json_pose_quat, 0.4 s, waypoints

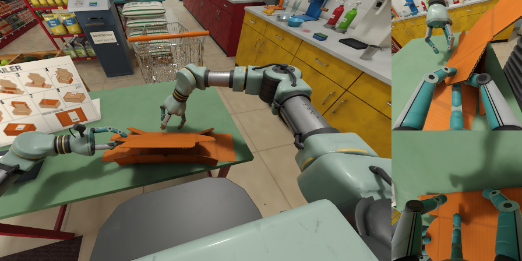R 560 -1 64, 3 46 -89, -90 -38 -23, 65, tips 0 -30 147, 51 35 149, -26 15 146. L 479 166 108, 15 -93 -34, -92 -26 30, 0, tips 0 6 145, 10 -2 147, -4 -3 145. Base. Camera 101 -18 547, 61 -16 -77, -25 -97 0
{"right": {"position": [0.560, -0.001, 0.064], "rotation": [0.211, -0.822, 0.516, 0.113], "gripper": 0.065, "thumb": [0.000, -0.030, 0.147], "index": [0.051, 0.035, 0.149], "middle": [-0.026, 0.015, 0.146]}, "left": {"position": [0.479, 0.166, 0.108], "rotation": [0.437, 0.703, -0.420, 0.370], "gripper": 0.000, "thumb": [0.000, 0.006, 0.145], "index": [0.010, -0.002, 0.147], "middle": [-0.004, -0.003, 0.145]}, "base": [0.000, 0.000, 0.000]}

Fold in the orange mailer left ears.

{"right": {"position": [0.585, -0.060, 0.104], "rotation": [0.201, -0.826, 0.516, 0.105], "gripper": 0.045, "index": [0.026, 0.015, 0.146]}, "left": {"position": [0.480, 0.166, 0.109], "rotation": [0.437, 0.702, -0.420, 0.374], "gripper": 0.036, "thumb": [0.000, -0.019, 0.127], "index": [-0.026, 0.015, 0.116], "middle": [0.026, 0.015, 0.117]}}
